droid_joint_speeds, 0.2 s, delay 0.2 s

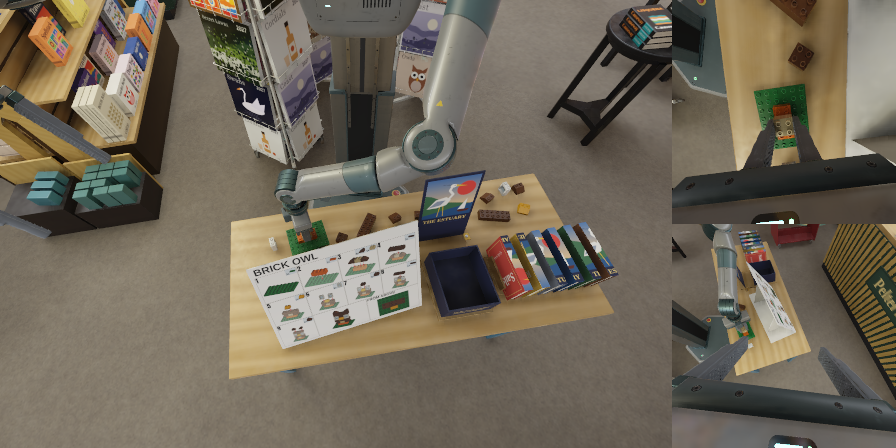R joints 93 60 -79 78 -61 86 -60, 661 -387 555, 10 56 -82, 99 -17 0, 128. L joints 56 -4 -106 74 -122 71 -157, 455 -138 40, 0 0 -100, 91 41 0, 31. Torso joints 917. Base. Camera 862 59 910, -46 -10 -88, -12 99 -5

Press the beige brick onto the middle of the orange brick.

[0.00, 0.00, 0.00, 0.01, 0.00, 0.00, 0.00, 0.00, 0.00, 0.00, 0.00, 0.00, 0.01, 0.00, 0.00, 0.60, 0.000, 0.000, 0.000, 0.00]
